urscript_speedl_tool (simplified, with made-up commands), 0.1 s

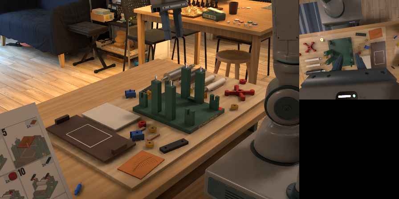R 67 307 1114, 14 97 -19, -71 -3 -70, 37. Base. Camera 615, -1 42 91, 100 2 0

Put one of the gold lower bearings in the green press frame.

speedl(in_tool([-0.112, -0.236, 0.077, -0.01, 0.55, 0.07]), a=5)
rq_move(168)
set_base([0.000, 0.000, 0.00])
